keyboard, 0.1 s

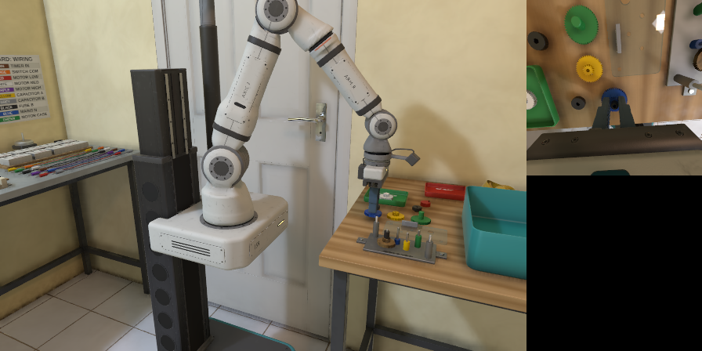R 290 379 925, -1 100 1, -44 0 -90, 13. Base. Camera 1236, -1 29 96, 100 2 0

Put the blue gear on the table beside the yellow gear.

> f5 w1 x13
